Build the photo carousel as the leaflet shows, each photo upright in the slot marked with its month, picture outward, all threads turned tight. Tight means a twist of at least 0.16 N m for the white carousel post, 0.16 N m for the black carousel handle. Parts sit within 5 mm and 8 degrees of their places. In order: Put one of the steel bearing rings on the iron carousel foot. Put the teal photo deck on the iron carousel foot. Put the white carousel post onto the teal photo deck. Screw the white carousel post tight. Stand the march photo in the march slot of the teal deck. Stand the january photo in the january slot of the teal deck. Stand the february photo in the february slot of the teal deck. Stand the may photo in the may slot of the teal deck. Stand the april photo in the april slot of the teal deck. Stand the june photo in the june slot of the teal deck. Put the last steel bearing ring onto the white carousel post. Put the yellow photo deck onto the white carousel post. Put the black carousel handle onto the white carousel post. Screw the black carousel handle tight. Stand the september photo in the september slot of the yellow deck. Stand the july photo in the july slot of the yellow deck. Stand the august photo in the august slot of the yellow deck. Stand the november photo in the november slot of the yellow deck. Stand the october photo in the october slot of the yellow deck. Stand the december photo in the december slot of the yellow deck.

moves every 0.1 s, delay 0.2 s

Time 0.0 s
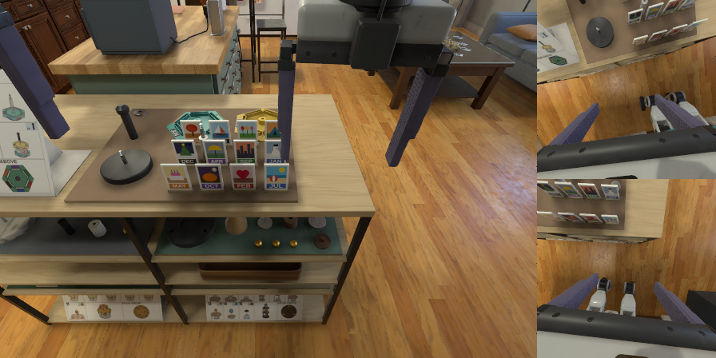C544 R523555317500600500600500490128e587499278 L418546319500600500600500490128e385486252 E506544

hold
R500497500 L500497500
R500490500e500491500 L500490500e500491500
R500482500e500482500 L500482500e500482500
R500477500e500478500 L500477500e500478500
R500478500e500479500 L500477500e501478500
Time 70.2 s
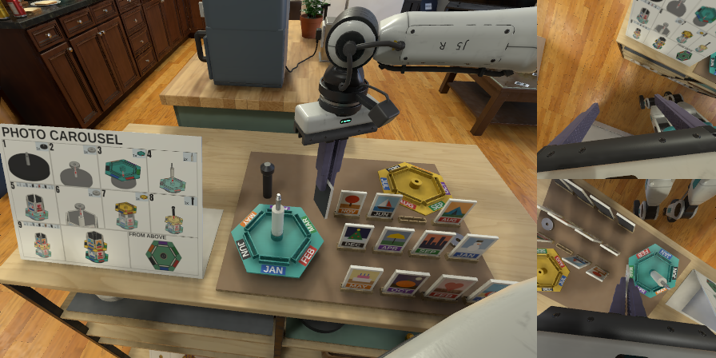C544 R522597339501600500407501462005e594521315 L382546262500600500590500544128e390486188 E474544

R496519500
R500511501
hold
hold
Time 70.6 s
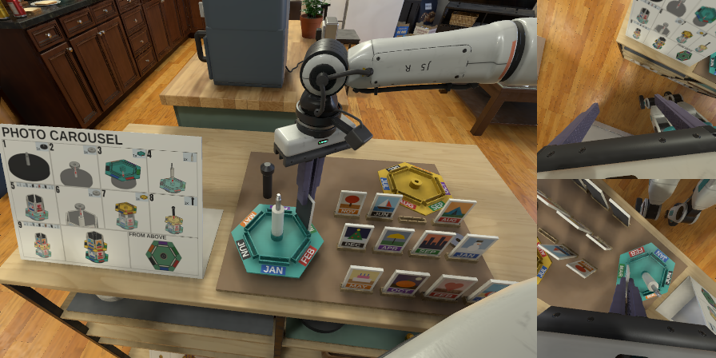C544 R519603339500600500408500460005e590523317 L382546262500600500590500544128e390486188 E474544

R500503500500500499500
R500506500
R500507500
R500507500
R500509500
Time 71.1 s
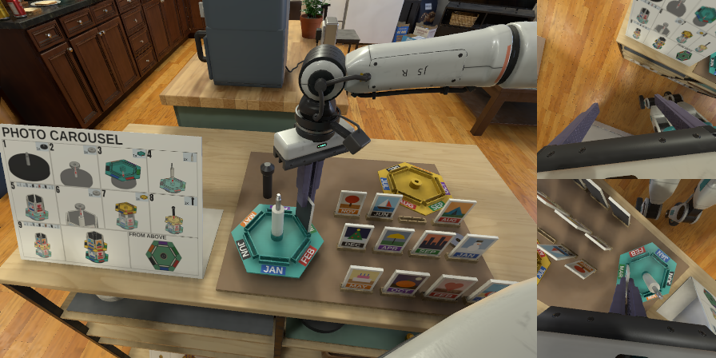C544 R519605339500600500408500460005e590523318 L382546262500600500590500544128e390486188 E474544

R500509500
R500505500
hold
R500500500
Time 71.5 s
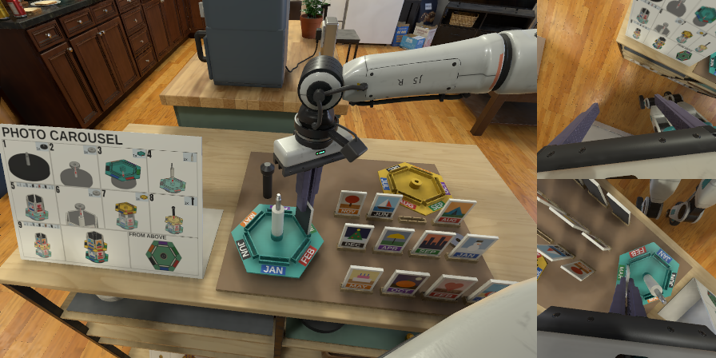C544 R519608339500600500408500460005e589525318 L382546262500600500590500544128e390486188 E474544

hold
R500500500500500500513
hold
R500500500
hold
R500498500
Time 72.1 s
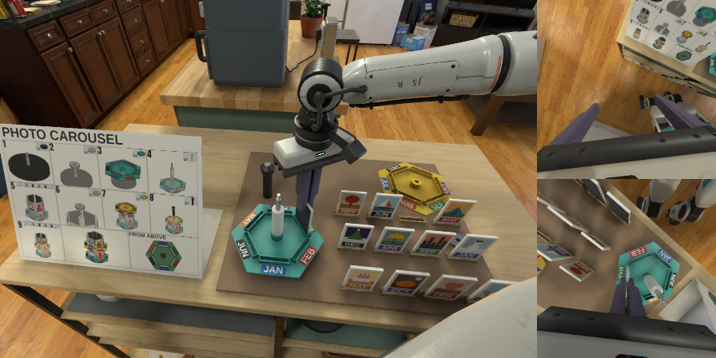C544 R519608339500600500408500460018e589525318 L382546262500600500590500544128e390486188 E474544

R500488500
R501477500
R505474499
R512476497500499500500
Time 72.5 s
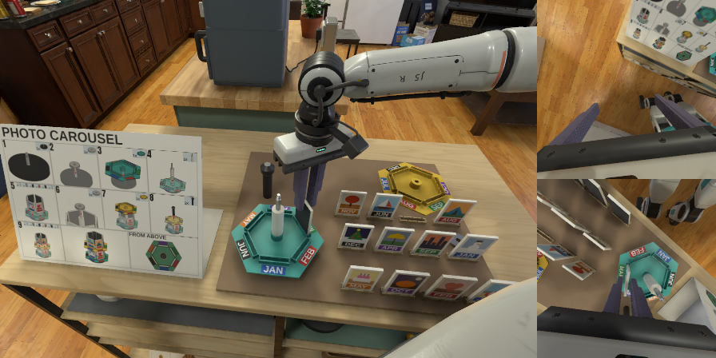C544 R520602339500600500408500460018e590523318 L382546262500600500590500544128e390486188 E474544

R529486495500494500500
R544497492499490500500
R549503491499486500500
R546505492500483500503
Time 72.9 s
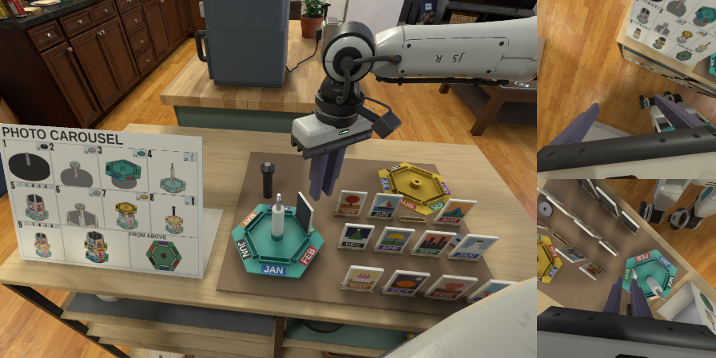C544 R534597336500600500413500450018e602524311 L382546262500600500590500544128e390486188 E474544

R543506492500481499500
R542506492500481499500
R542507492500482499500
R541507493500482499500
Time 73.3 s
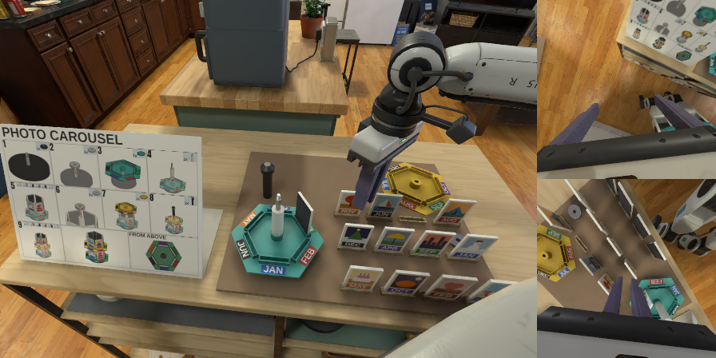C544 R551599333500600500429500430021e618532297 L382546262500600500590500544128e390486188 E474544

R541506493499481499500
R542506492499481500500
R542507492500481500500e515521463
R542507492500481499500
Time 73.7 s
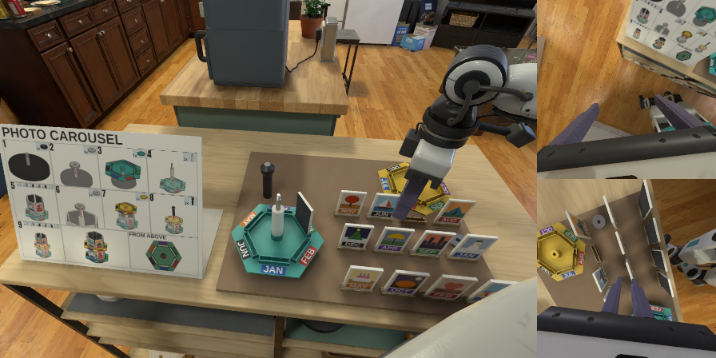C544 R570602330499600500451500413021e627539281 L382546262500600500590500544128e390486188 E474544

R543506492500482499500
R545507492500483499500
R545507492500485499500e505516466
R545507492500489499500
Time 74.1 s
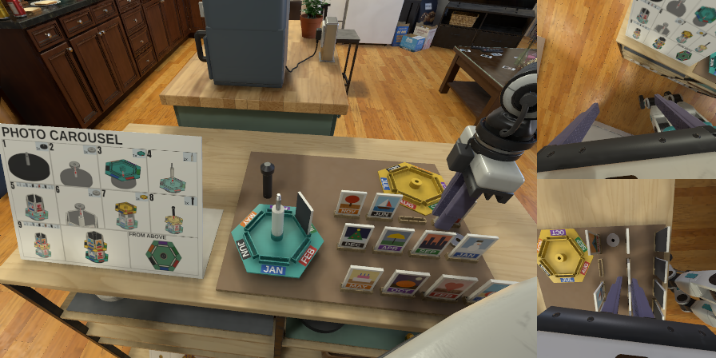C544 R589605326499600500477500403021e632547265 L382546262500600500590500544128e390486188 E474544

R537506493500493500500
R527504494
R515502497500499499500
hold
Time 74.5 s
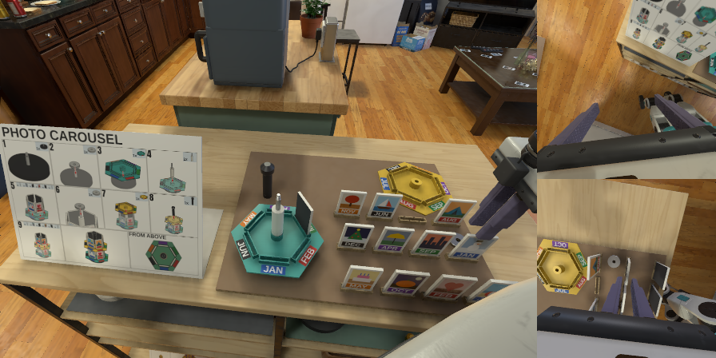C544 R606608323499600500489500401021e632551253 L382545262500600500590500544128e390486188 E474544

hold
hold
R499510500
R499519501
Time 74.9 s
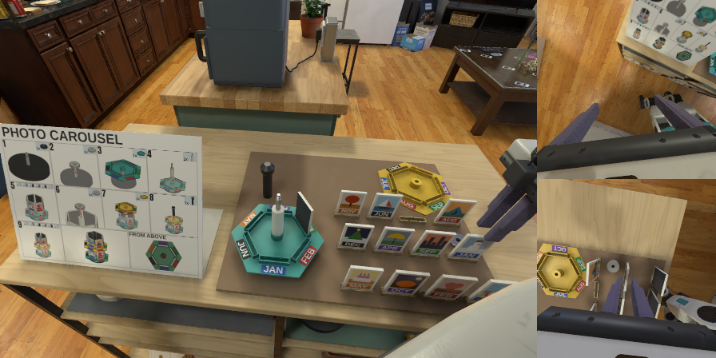C544 R607608323500600500489500401021e633551253 L382546262500600500590500544128e390486188 E474544

R500520501e499503500
R500516501500500500500
R500509500
hold
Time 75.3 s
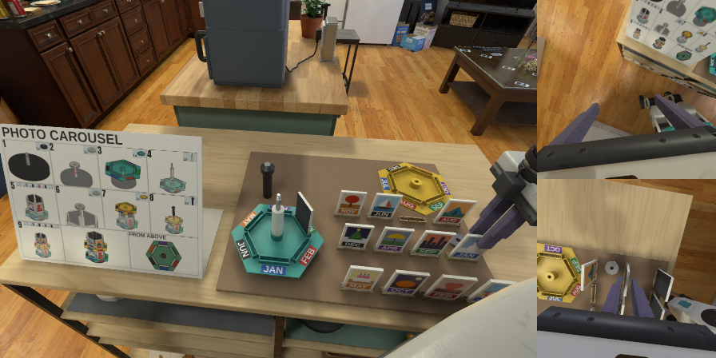C544 R607616323500600500489500401021e632552253 L382546262500600500590500544128e390486188 E474544

hold
R500500500500500500479
hold
hold
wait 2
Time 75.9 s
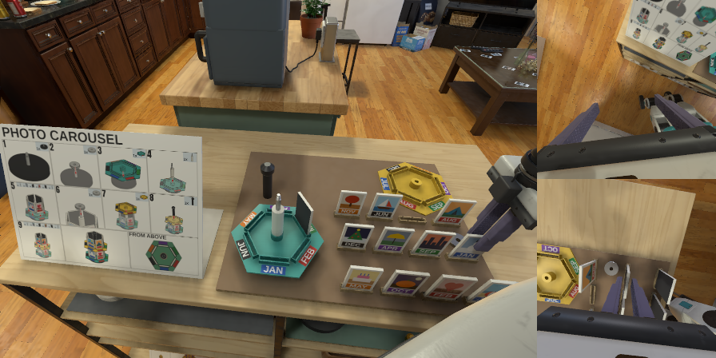C544 R607617323500600500489500401020e632552252 L382546262500600500590500544128e390486188 E474544

hold
R500499500
R500494500
R500488500
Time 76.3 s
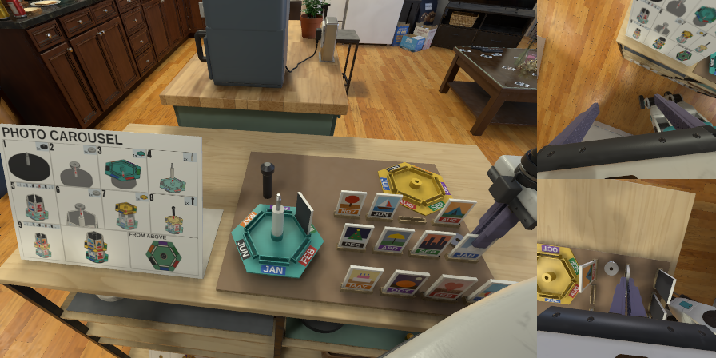C544 R607616323500600500489500401005e632552252 L382546262500600500590500544128e390486188 E474544

R499478500
R500468500
R500458500e502486506
R499451500e503476508
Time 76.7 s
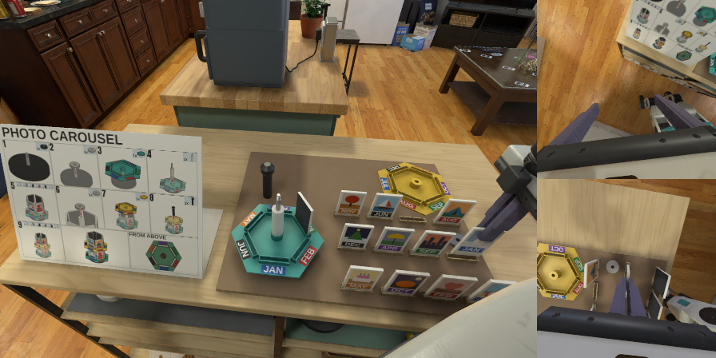C544 R607604323500600500489500401005e633551253 L382546262500600500590500544128e390486188 E474544

R492450499e502474512
R483455499e501475514
R469466499e499478519 Le501499500
R456478498
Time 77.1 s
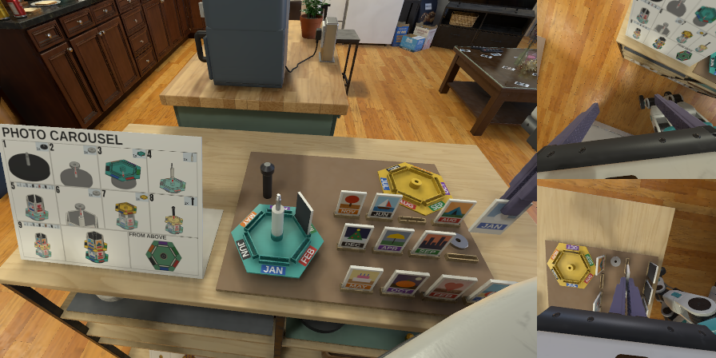C544 R601584323500600500489500401005e634540257 L382546262500600500590500544128e390486188 E474544

R449491497
R448500497
R447506497
R447508497
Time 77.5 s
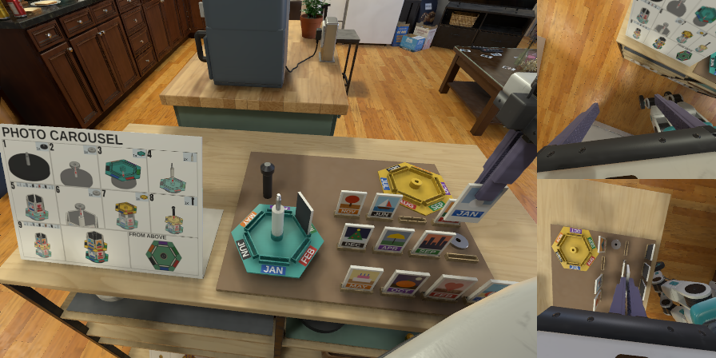C544 R579580321501600500489500401005e631536270 L382546262500600500590500544128e390486188 E474544

R447509498
R447510498
R447510497
R448509497
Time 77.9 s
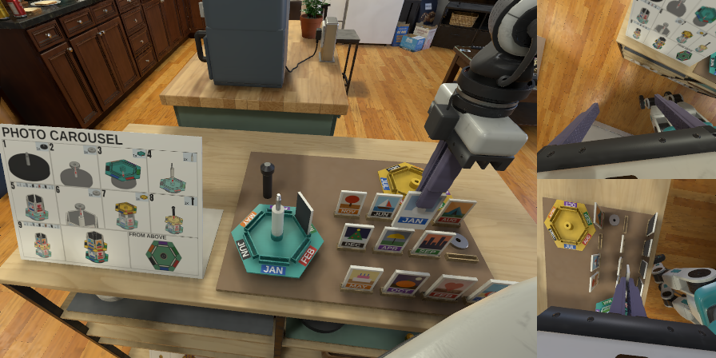C544 R558584320501600500489500401005e623535289 L382546262500600500590500544128e390485188 E474544

R448509497
R448510497e462499539 Le500500501
R447510497
R447509498
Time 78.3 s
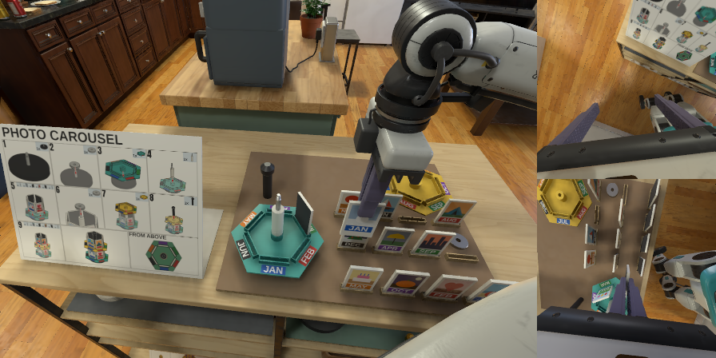C544 R532589319501600500489500401005e607535308 L382546262500600500590500544128e390485188 E474544

R448512497
R450513497
R458516498
R468519499
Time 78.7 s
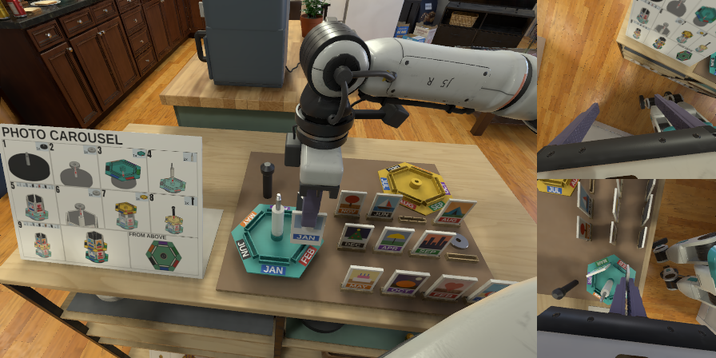C544 R509594317501600500489500401005e586537321 L382546262500600500590500544128e390485188 E474544

R482520500
R495519500e500506500
R500512500e504502499 Le499502500
R501504500
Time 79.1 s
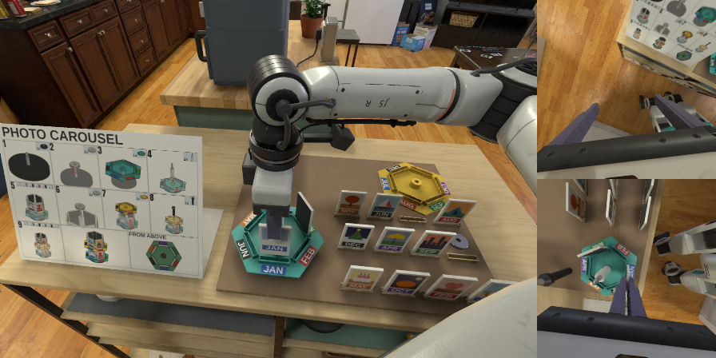C544 R503604317500600500489500401005e577542324 L382546262500600500590500544128e390486188 E474544

hold
hold
R501503500
R501506500501500501500
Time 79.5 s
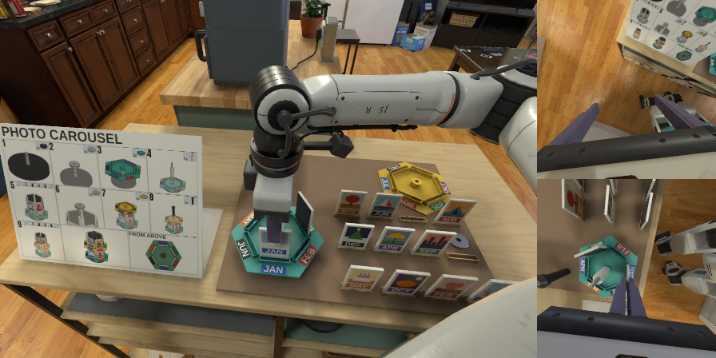C544 R503603317500600500489500401005e578540324 L382545262500600500590500544128e390486188 E474544

R501507500
R501507500
R500508500
R500509500
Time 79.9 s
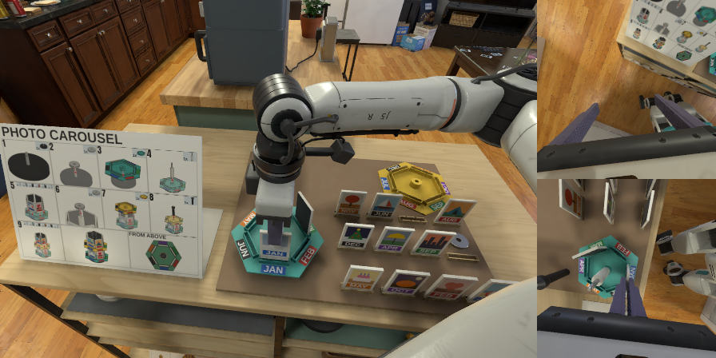C544 R503606317499600501489501401005e578542323 L382545262500600500590500544128e390486188 E474544

R500506500
hold
hold
R500500500500500500513
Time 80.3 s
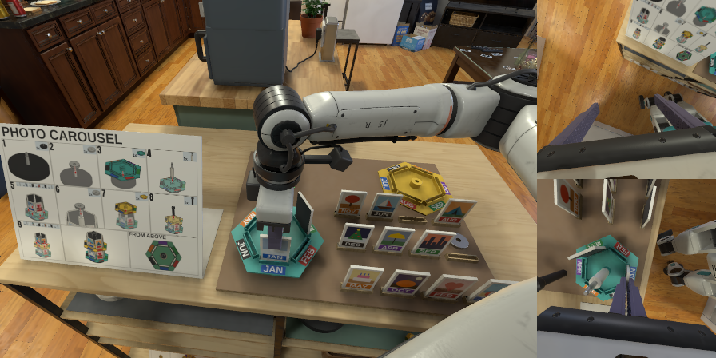C544 R503608317499600501489501401005e579543323 L382545262500600500590500544128e390486188 E474544

hold
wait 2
R500498500
R500489500
R501479500
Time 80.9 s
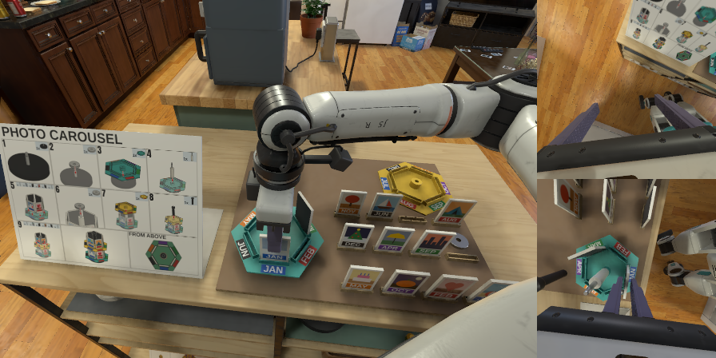C544 R503608317499600501489501401018e579543323 L382545262500600500590500544128e390486188 E474544

R507476501
R516478502
R530485502
R543494503
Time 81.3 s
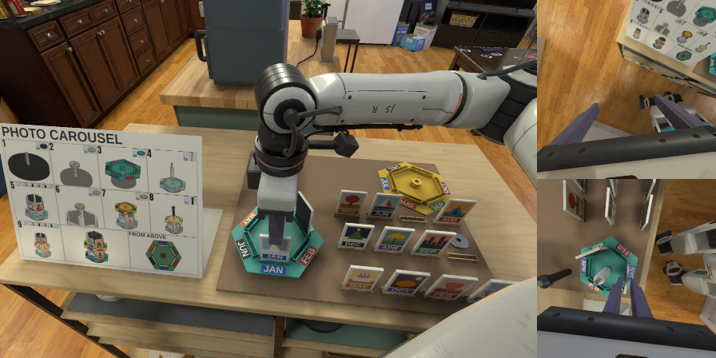C544 R507598318499600501489501401018e582539322 L382545262500600500590500544128e390486188 E474544

R549502503
R550506502499500499503
R549507501
R549507499
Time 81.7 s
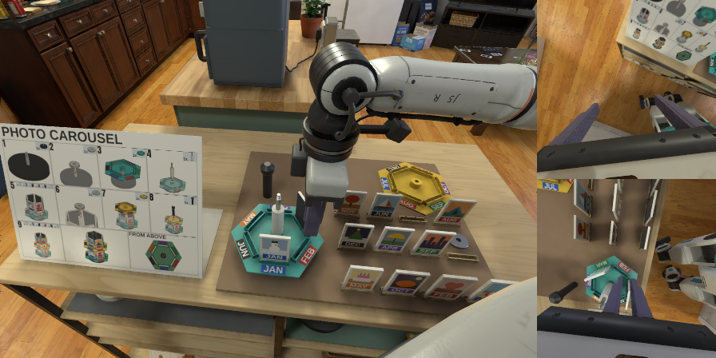C544 R524598319499600501489501401018e602538312 L382545262500600500590500544128e390486188 E474544

R549508495
R549508491
R548508487
R547508485
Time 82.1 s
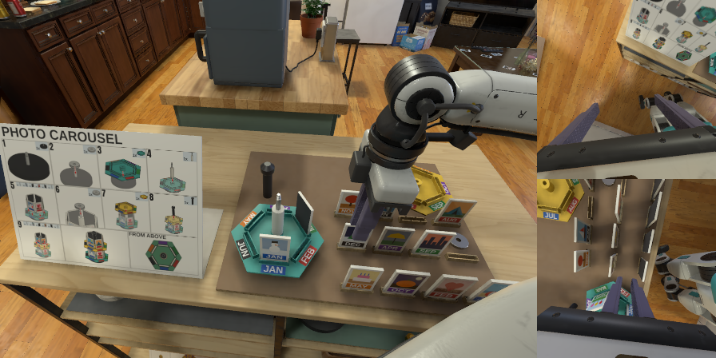C544 R549601317499600500489500401021e621537292 L382545262500600500590500544128e390486188 E474544

R546508482
R544507480e519493441
R541507480
R537507481
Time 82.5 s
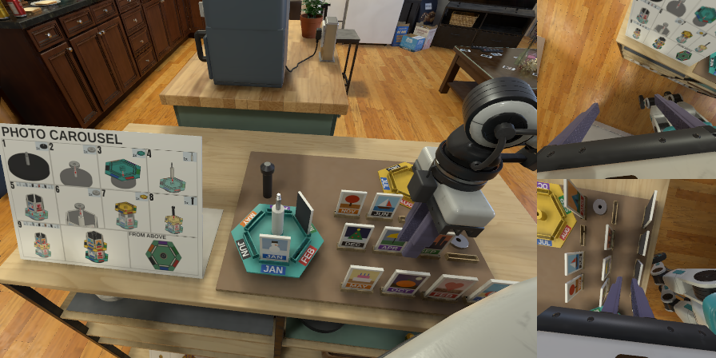C544 R570605309499600501489500401021e632533266 L382545262500600500590500544128e390486188 E474544

R531505485
R523503489
R512502494
hold
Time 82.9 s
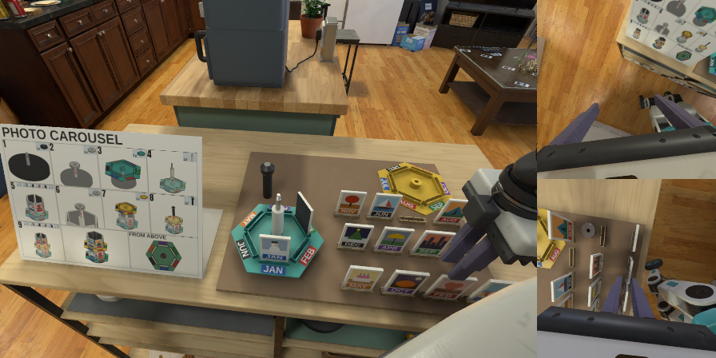C544 R583608302499600500489500401021e634530247 L382546262500600500590500544128e390486188 E474544

hold
R500510501
R501519500e499502506
R501520500e500504505
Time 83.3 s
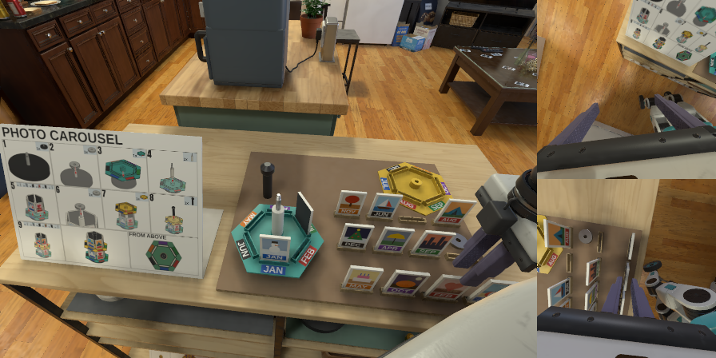C544 R584608302500600500489500401021e634530246 L382546262500600500590500544128e390486188 E474544

R500516500e500500505
R500509500e499500504
Re499499502
hold
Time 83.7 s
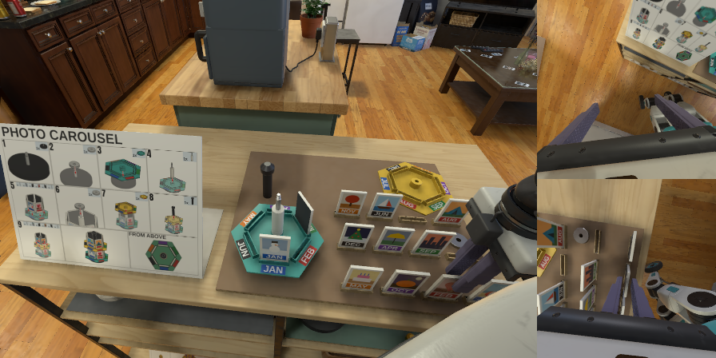C544 R584616301500600500489500401021e634530248 L382545262500600500590500544128e390486188 E474544

R500500500500500500479
hold
hold
hold
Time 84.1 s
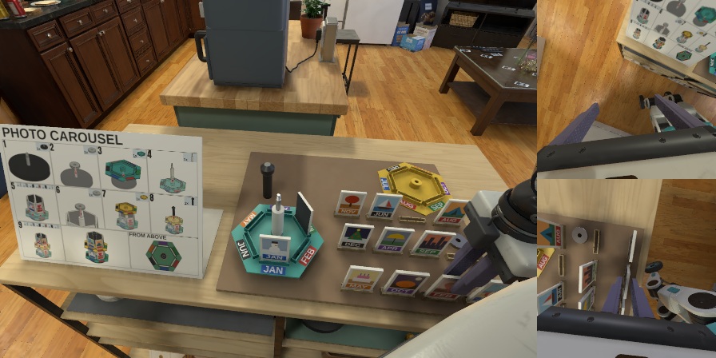C544 R584617302500600500489500401009e634530248 L382546262500600500590500544128e390486188 E474544

R500499500
R500494500
R499487500
R499478500
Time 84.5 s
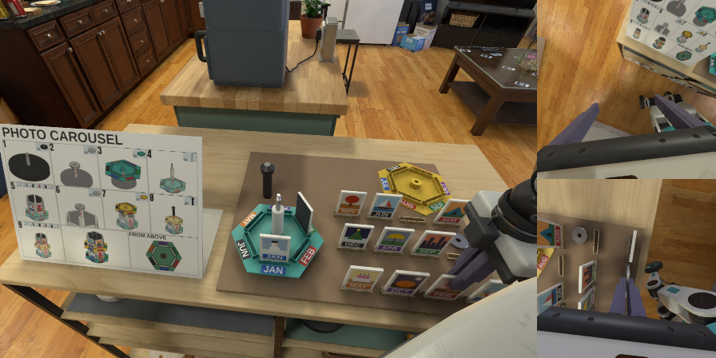C544 R584616302500600500489500401005e634530248 L382546262500600500590500544128e390486188 E474544

R500469500e500505493
R500458500500497500500
R498452501500493500500
R489455503499489500500
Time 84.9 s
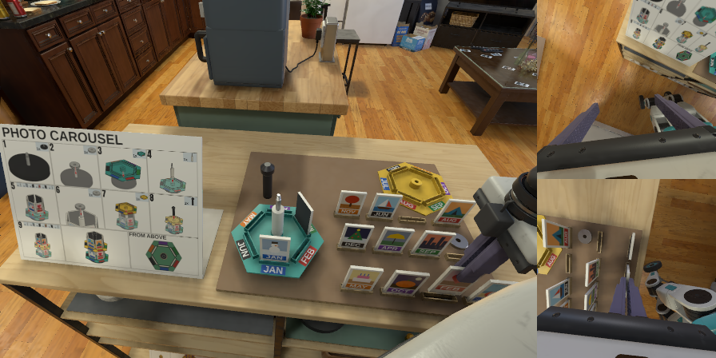C544 R584605302500600500489500401005e634531245 L382546262500600500590500544128e390486188 E474544

R479463507499486500500
R470476511499484499500
R463489512499482500500
R459499513500481500500
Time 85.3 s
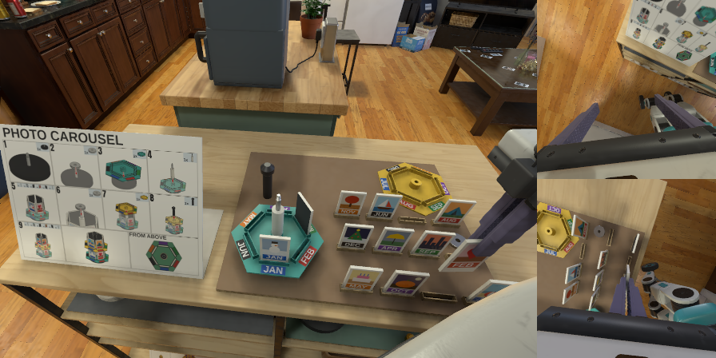C544 R578586304500600501507501400005e633532258 L382546262500600500590500544128e390486188 E474544

R459505514500482501500
R460507514500482501500
R460507513500481501500
R460507513501482501500
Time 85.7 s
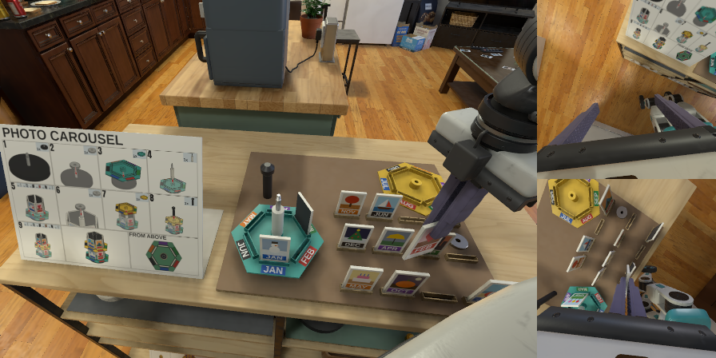C544 R560586310500600499535499406005e626534283 L382546262500600500590500544128e390486188 E474544

R460508513501482501500
R460508513501482501500
R460507513500482500500e466506536
R457509514500483500500
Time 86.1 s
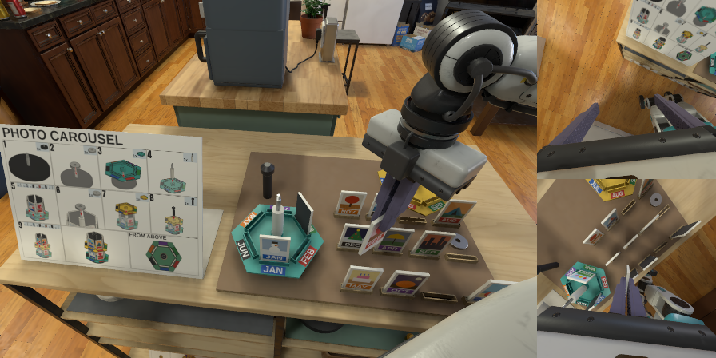C544 R540590316500600500563500422005e612539303 L382546262500600500590500544128e390486188 E474544

R455511515501485501500
R461516512501489501500
R470520509501493501500
R484521505
